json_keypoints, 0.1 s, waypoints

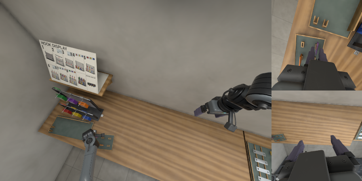R 391 -348 546, 0 0 -100, 0 -100 0, 94. L 266 376 72, 1 18 -98, 100 -3 0, 17. Head 4 62. Camera 224 4 1066, 47 3 -88, 7 -100 0
{"right": {"points": [390.9, -348.3, 665.9, 390.9, -291.4, 545.9, 390.9, -405.4, 545.9]}, "left": {"points": [265.2, 354.3, 190.0, 284.7, 375.4, 72.0, 247.4, 376.4, 71.9]}, "head": [0.068, 1.081]}

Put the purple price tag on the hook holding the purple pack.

{"right": {"points": [390.7, -348.6, 666.0, 391.0, -291.6, 545.9, 390.5, -405.6, 546.0]}, "left": {"points": [265.9, 353.8, 162.4, 285.2, 375.3, 44.5, 247.9, 376.4, 44.5]}, "head": [0.054, 1.081]}
